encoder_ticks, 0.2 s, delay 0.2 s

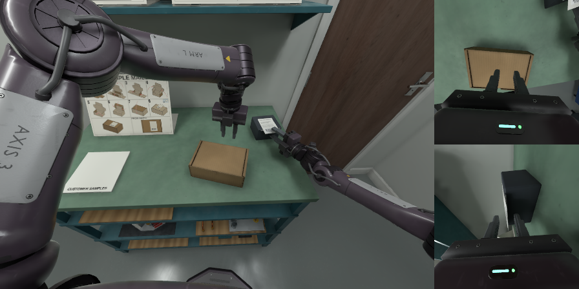R joints 52 50 -81 75 18 13 -18, 716 -206 77, 83 55 -9, -8 -5 -100, 33. L joints 124 -2 -131 70 -59 43 -26, 578 6 177, 4 -2 -100, -15 -99 1, 30. Torso joints 744. Base. Head 6 46. Camera 136 6 576, 69 7 -72, 10 -100 0
2641,2621,1124,2901,2252,2192,1838,33,3457,2024,560,2844,1376,2540,1754,30,744,0,0,2048,2112,2570

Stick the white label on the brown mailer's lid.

2642,2617,1125,2898,2251,2191,1837,33,3455,2026,558,2843,1378,2538,1754,30,744,0,0,2048,2112,2570
